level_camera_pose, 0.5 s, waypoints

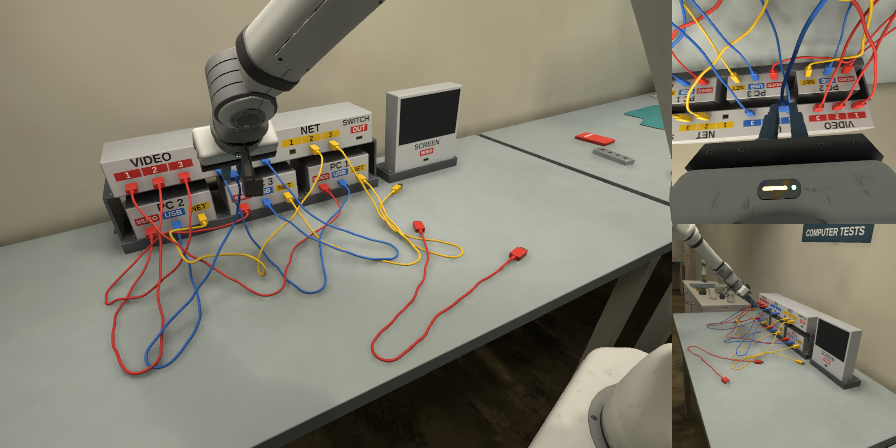R -185 242 572, -33 70 63, -89 -1 -46, 15. Camera 412, -2 53 85, 100 5 0
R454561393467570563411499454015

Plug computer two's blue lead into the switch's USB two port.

R456565408469570564410500456000
